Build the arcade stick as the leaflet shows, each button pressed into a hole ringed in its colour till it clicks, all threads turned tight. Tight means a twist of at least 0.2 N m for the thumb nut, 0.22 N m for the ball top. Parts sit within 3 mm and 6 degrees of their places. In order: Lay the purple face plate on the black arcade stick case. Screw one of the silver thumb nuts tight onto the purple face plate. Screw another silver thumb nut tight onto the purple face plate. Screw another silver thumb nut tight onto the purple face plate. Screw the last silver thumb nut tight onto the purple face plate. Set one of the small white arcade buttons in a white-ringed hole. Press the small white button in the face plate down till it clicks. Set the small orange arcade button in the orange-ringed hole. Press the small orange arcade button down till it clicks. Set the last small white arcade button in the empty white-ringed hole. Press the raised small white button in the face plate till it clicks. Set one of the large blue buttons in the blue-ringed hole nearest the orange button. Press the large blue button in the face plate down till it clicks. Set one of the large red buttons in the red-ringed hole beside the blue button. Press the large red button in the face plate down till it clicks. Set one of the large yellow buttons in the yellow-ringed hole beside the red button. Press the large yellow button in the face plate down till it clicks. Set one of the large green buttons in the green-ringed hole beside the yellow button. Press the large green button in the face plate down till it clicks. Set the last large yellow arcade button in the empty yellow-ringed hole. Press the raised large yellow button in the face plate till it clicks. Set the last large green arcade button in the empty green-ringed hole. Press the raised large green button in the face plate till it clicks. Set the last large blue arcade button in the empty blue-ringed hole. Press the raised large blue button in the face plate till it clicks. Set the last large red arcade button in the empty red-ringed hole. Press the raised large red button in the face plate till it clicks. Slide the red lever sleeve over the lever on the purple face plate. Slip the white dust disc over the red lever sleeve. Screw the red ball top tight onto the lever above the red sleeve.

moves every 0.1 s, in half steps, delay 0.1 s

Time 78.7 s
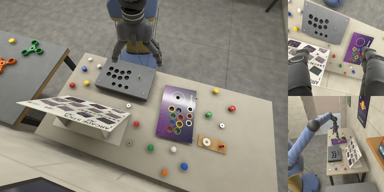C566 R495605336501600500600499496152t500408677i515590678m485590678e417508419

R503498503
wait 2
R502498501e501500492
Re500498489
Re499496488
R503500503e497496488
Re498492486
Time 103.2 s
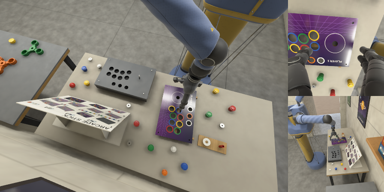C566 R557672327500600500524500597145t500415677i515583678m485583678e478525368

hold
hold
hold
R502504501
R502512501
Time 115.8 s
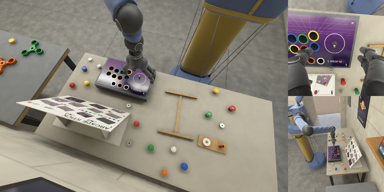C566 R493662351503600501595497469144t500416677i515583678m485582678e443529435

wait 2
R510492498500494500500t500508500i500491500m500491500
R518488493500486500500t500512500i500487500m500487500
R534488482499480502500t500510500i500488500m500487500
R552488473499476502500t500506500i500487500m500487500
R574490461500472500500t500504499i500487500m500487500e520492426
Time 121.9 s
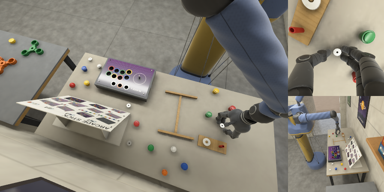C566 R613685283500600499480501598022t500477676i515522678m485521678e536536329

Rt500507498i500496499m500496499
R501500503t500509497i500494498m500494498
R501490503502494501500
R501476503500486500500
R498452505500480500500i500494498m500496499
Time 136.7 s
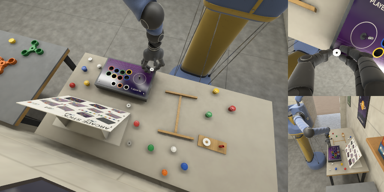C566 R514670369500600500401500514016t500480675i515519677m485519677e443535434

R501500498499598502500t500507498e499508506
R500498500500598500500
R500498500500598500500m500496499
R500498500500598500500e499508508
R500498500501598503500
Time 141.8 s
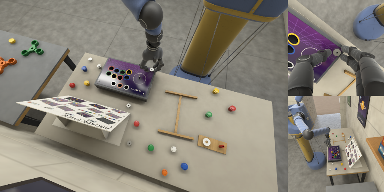C566 R512669369500600500591500542027t500475676i515524678m485525678e442539437

R504498500500404500500e499494497
R504498500500404500500
R504496500500400500500
R504496500500400500500e500494500
R506496501500400500500
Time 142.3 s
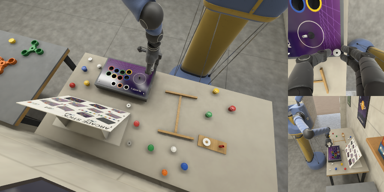C566 R512670369500600500525500597027t500475676i515524678m485525678e442538436

R506496501500400500500
R505498502500398500500
R503498503500400500500e501492498
R503498503500400500500
R504496502501402498500
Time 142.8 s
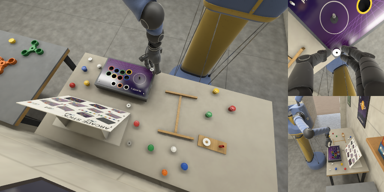C566 R513670369500600500446500584027t500475676i515524678m485525678e443537435

R505498504501402498500e499496506
R503496503500404500500
R504496502500404500500
R503496503500404500500e500490500
R503500503500408500500
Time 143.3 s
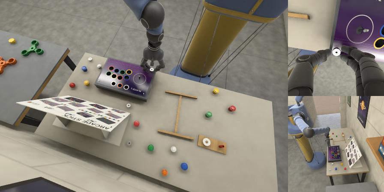C566 R513669369500600500400500502027t500475676i515524678m485525678e443534434

R503502503500422500500
R503506503500442500500
R502498501500470500500
hold
hold
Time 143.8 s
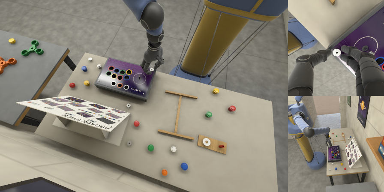C566 R513670370500600500412500452027t500475676i515524678m485525678e443534433

hold
R503498499500502500500t500505501i500495501m500495500
R503498499500504500500t500510501i500490501
R504498502500506500500t500504500i500495500m500494500
R504496502500512500500t500502500i500494500m500494500
R503496499499534502500t500500499i500498499m500494499
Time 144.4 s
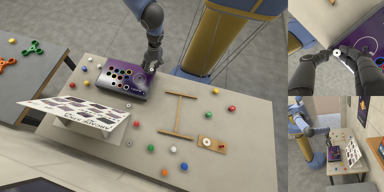C566 R513670370500600500411500455016t500480677i515518679m485519678e443534433

R503498499499558502500t500504499i500497499m500499499
R504498500500578500500t500508497i500496498m500498498e499506508
R503498499500592500500t500510497i500494498m500496498
R501496498499598502500m500495498
R501496498499602502500t500509497i500493498m500494498e499508508
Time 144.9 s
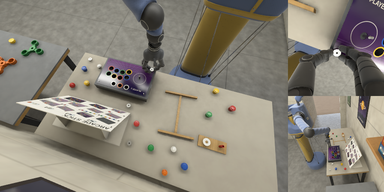C566 R514670369500600500401500516013t500482677i515517678m485518678e443536434

R501498498499602502500
R501496498500600500500
R500496500500598500500e497506512
R500498500499602502500
R500498500499602502500
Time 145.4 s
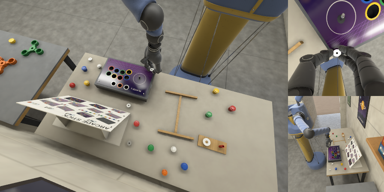C566 R513670368500600500453500588013t500482677i515516678m485517678e443537434

R500498500500600500500e497506512
R499496502500598500500
R499496502499600502500
R499498502499602502500e497508512
R501498503500602500500
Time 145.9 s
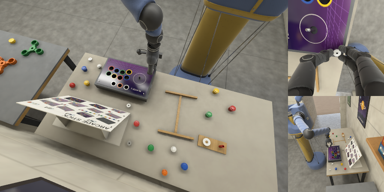C566 R512670368500600500541500591012t500482677i515517678m485518678e442539436

R501496503500600500500
R501498503500600500500e500506511
R501498503499598502500
R503498503499600502500
R503498503500602500500
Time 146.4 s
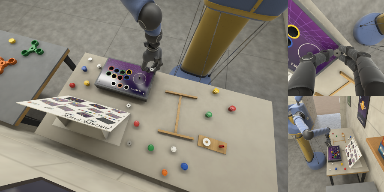C566 R512670369500600500595500532012t500482677i515517679m485518678e442540438

R503498503500602500500e498504510
R504498502500600500500
R504496502500598500500
R504496502500596500500e500506509
R504498502501598503500
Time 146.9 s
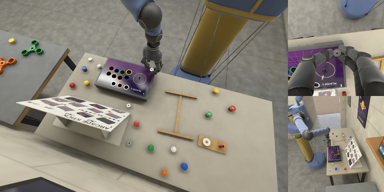C566 R512670370500600500578499437012t500482677i515517678m485518678e442543439

R506498501501596503500
R506498501500596500500e498506510
R504498500498596499500
R504496500499596502500
R504498500499596502500e501506503
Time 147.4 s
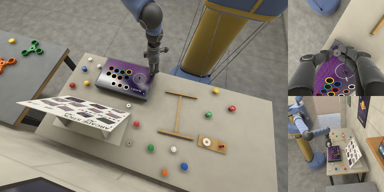C566 R513671370500600500502500400012t500482677i515516678m485517677e442544439

R504498500500584500500
R504496500500564500500
R503498499500538500500
hold
hold
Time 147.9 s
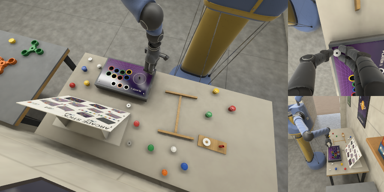C566 R513671370500600500447500415012t500482677i515516678m485517677e442545439

R502496501499496502500t500507497i500495498m500497499
R502494501499488502500t500503499i500498499m500499500
R503492499500470500500t500499500i500501500m500501500
R502492501500450500500t500498500i500502500m500502500
R500492500500428500500t500497500i500503500m500503500e500492504
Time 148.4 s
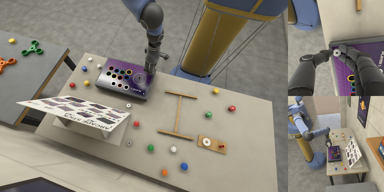C566 R513670370500600500456500410014t500480677i515517678m485518678e442545439

R500494500500412500500t500497500i500504500m500504500e498486505
R502496501500404500500t500494499i500507499m500506500
R501498503500402500500i500505500m500504500
R501498503500402500500t500498500i500503500e503498503
R500496500502404501500
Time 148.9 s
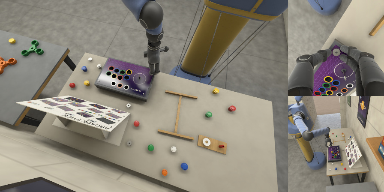C566 R513670370500600499539499408028t500473676i515524678m485524678e442543439

R501496498500404500500t500501500
R503498499501404498500e501494503
R502498501500402500500
R501496498500404500500
R502498501500402500500e498494504
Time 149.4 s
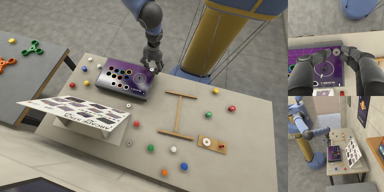C566 R512669369500600500593500464028t500474677i515524678m485524678e442541438

R503498499500404500500
R503496497500402500500
R503494497500402500500e499494502
R504498500500400500500
R504498500500398500500
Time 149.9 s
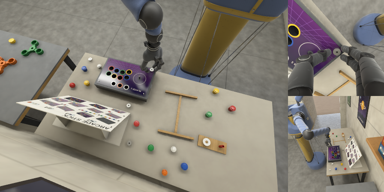C566 R512669369500600500582500557028t500474676i515524678m485524678e442540437

R504500500500398500500e500496500
R504496500500400500500
R504496500500400500500
R504496500500400500500
R505498502500400500500e499490497
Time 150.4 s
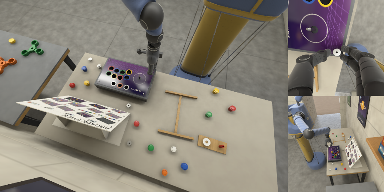C566 R513669368500600500503500600028t500474676i515524678m485524678e442539436

R505498502500400500500
R504496502500398500500
R503498503501400498500e498496504
R503496503501402498500
R504496502500402500500
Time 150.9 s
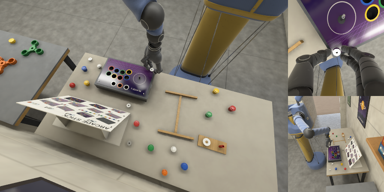C566 R513670369500600500423500563028t500474676i515524678m485524678e443536434

R505496504500404500500e499494502
R503498503500404500500
R504498502500404500500
R503502503500412500500e499498508
R501502503501426498500
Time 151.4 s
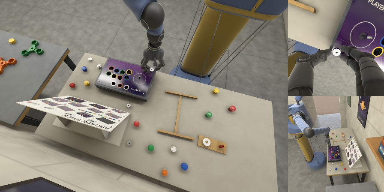C566 R513670369499600500402499481028t500474676i515524678m485524678e443535433

R501502503501452498500
R504498502500478500500
R504498502
hold
hold
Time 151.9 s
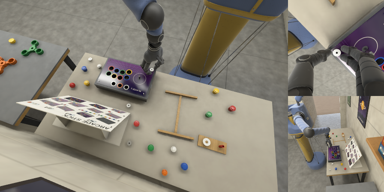C566 R513670369500600500412500453028t500474676i515524678m485524678e443535434

R504498502500502500500t500508500i500495500m500492500
R504498502500504500500t500510500m500490500
R504496502500508500500t500505500i500495500m500496500
R504496502500514500500t500499500i500495500m500496500
R504498500499532502500t500499500i500495500m500501500
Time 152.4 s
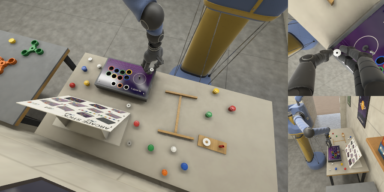C566 R513670370500600500409500459016t500480677i515519678m485518678e443535434

R504498500499556502500t500504499i500498499m500498499
R504498500500578500500t500508498i500497498m500495498
R503498499500592500500t500510496i500495497m500492497e498502504
R503496499499600502500i500494498
R501496498499602502500t500508497e499504506
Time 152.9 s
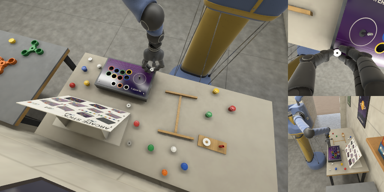C566 R514671369500600500404500527012t500482676i515517678m485518678e443536433

R501496498500600500500
R500496500500598500500e498504510
R500496500499598502500
R500496500499600502500
R500496500499602502500e497510512
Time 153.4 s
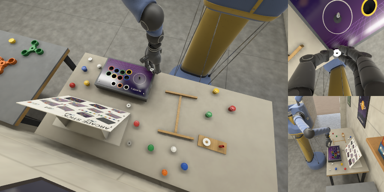C566 R513671368500600500463500593012t500482676i515517678m485517678e442538435

R500496500500600500500
R500496500500600500500e497504512
R501496503499600502500
R501496503499600502500
R501498503500600500500e499508513
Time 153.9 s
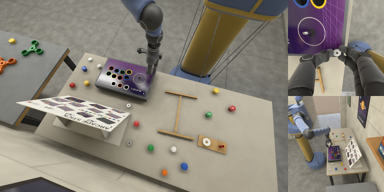C566 R512671368500600499551501586012t500482676i515517678m485517678e442540437

R501496503500600500500
R501496503500600500500
R503498503500600500500e500506511
R503496503499600502500
R503496503501600503500
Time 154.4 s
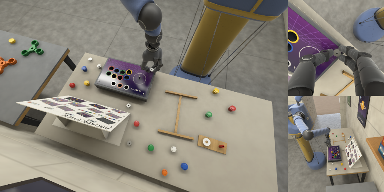C566 R512671369500600499599500513012t500482676i515517678m485517678e442541438

R505498504500602500500e500510511
R503496503500600500500
R503496503500600500500
R505498502500598500500e498504510
R505496502499598502500
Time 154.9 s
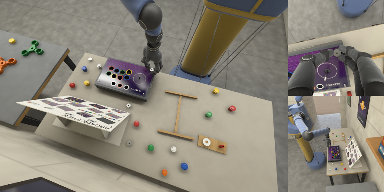C566 R512671370500600500571500430012t500482676i515517678m485517678e442543439

R506496501499596502500
R506498501500596500500e498508510
R506498501500596500500
R504496500500596500500
R504496500499594502500e499506506
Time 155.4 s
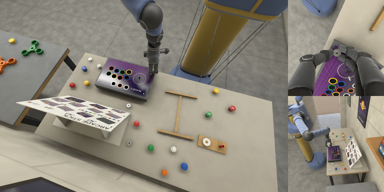C566 R513671370500600500501500400012t500482676i515517678m485517678e442545439

R504496500499582502500
R504496500500564500500
R504496500500538500500
R504498500500516500500
hold
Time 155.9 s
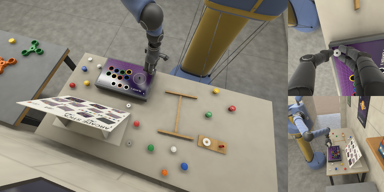C566 R513671370500600500446500416012t500482676i515517678m485517678e442546439

R502496501
Rt500507498i500497499m500495499
R502496501500496500500t500503499i500499500m500498500e497492507
R503494499500490500500t500499500i500501500m500501500
R503492499500472500500t500498500i500502500m500502500
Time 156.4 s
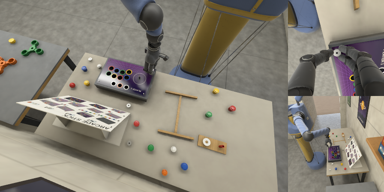C566 R513671370500600500449500414014t500481677i515517678m485518678e442545439

R502490501500452500500t500497500i500503500m500503500
R501492503500430500500t500497500i500504500m500504500
R501494503500414500500t500495500i500505500m500505500e499496506
R502496501500406500500i500504500
R500496500500402500500i500503500e498490505
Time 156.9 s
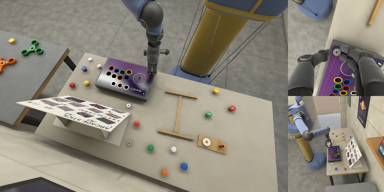C566 R513669370500600500511500401026t500475677i515523678m485523678e442544439

R500498500500404500500
R500498500500404500500
R502498501500404500500e498494505
R502496501500402500500
R501496498500404500500
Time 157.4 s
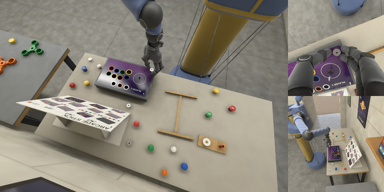C566 R512670370500600500579500439028t500474677i515524678m485524678e442543439

R503498499500404500500e498494504
R503498499500404500500
R503496499500402500500
R503496499500402500500e498494504
R503496499500404500500
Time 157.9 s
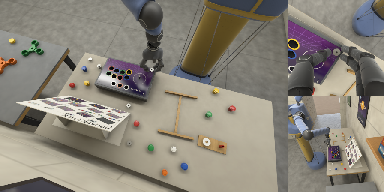C566 R512669369500600500597500522028t500474677i515524678m485524678e442541438

R503498499500404500500
R504498500500402500500
R504498500500400500500e498492499
R504498500500400500500
R504496500500400500500
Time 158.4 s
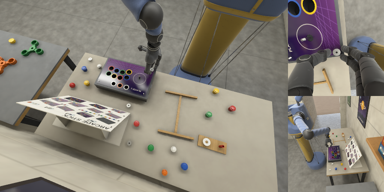C566 R513670369500600500535500594028t500474677i515524678m485524678e442539437

R506496501500398500500e498492499
R506498501500400500500
R504498500500400500500
R503498503500400500500e497498503
R503496503500400500500
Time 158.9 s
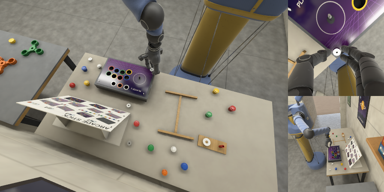C566 R513670369500600500447500585028t500474677i515524678m485524678e442538435

R505496502500400500500e499494502
R505496504500400500500
R503496503500402500500e499492502
R503498503501402498500
R504496502501404498500
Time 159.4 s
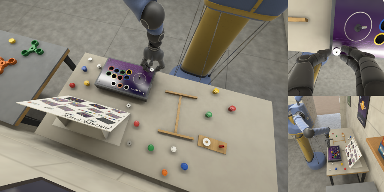C566 R513669369500600500401500510028t500474677i515524678m485524678e443536434

R503500503500410500500e499496502
R503504503500424500500
R501504503500444500500
R503502503500472500500
R502498501
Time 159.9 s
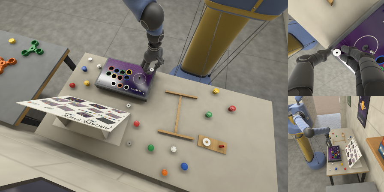C566 R513671370500600500411500453028t500474677i515524678m485524678e443535434

hold
hold
R504498502500502500500t500506500i500494500m500495500
R504498502500504500500i500490500
R504496502500508500500t500506500i500495500m500495500
R502496501500514500500t500506500i500499500m500495500
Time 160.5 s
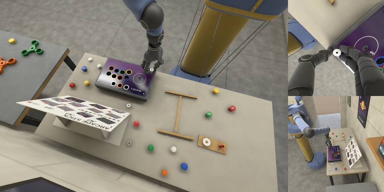C566 R513671370500600500410500456017t500479677i515519678m485520678e443535434

R503498499500532500500t500502500i500499500m500498500
R503498499499556502500t500503498i500496499m500498499e499504502
R503498499499578502500t500505497i500494498m500497498
R503498497500592500500t500506497m500496498
R503496499500598500500t500507497i500495498e498506505
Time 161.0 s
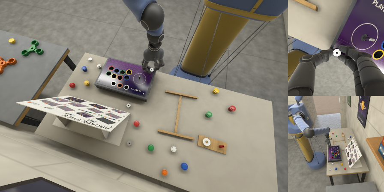C566 R514671369500600500400500509013t500481676i515517678m485517677e443537434

R501496498499602502500t500508497i500494498m500496498
R501496498499602502500m500495499
R501496498500600500500i500494498m500496499e497508512
R501496498500600500500
R500496500499600502500t500509497e496506509
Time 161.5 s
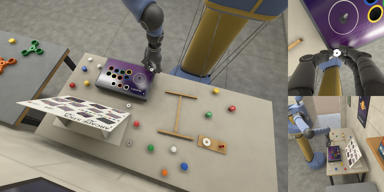C566 R513671369500600500447500585013t500481676i515517678m485517678e442538435

R500496500499600502500
R500498500500600500500
R500498500500600500500e498504510
R499498502501600503500
R499498502501600503500
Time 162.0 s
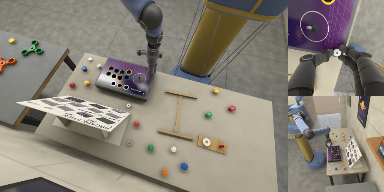C566 R513671368500600500535500594012t500482676i515517678m485517678e442540436

R501498503500600500500e498510514
R500498504500602500500
R500498504500600500500e500504511
R503498503500596500500
R503498503500580500500
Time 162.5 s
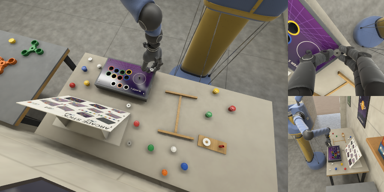C566 R512671369500600499595500531012t500482676i515517678m485518678e442541438

R503498503502558501500t500507497i500493498m500494498
R504498502502530501500
R504498502500510500500
hold
hold
